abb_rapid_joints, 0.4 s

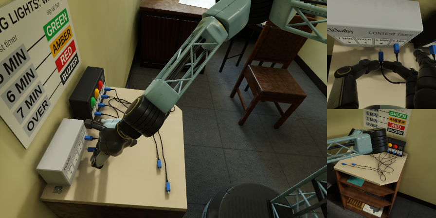R joints 37 88 59 99 44 -49 -12, 862 59 44, 58 1 -82, 14 -99 8, 5, tips 0 -16 157, 30 94 176, 0 12 161, -30 95 176. Torso joints 655. Camera 625 364 628, 7 -70 -71, -97 -21 11
MoveAbsJ [37.4,88.4,59.2,99.1,44.3,-48.9,-11.8], vmax, fine, tool0;
g_MoveTo 5.3;
Set_thumb [0.0,-16.3,157.4];
Set_index [30.3,93.9,176.2];
Set_middle [0.0,12.3,161.2];
Set_ring [-30.3,94.7,176.1];
Set_torso [655.5];

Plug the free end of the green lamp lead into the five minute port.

MoveAbsJ [37.2,88.6,59.1,98.5,44.0,-48.6,-11.9], vmax, fine, tool0;
g_MoveTo 0.0;
Set_thumb [0.0,-12.2,155.3];
Set_index [30.3,94.1,176.8];
Set_middle [0.0,4.8,157.2];
Set_ring [-30.3,94.5,176.2];
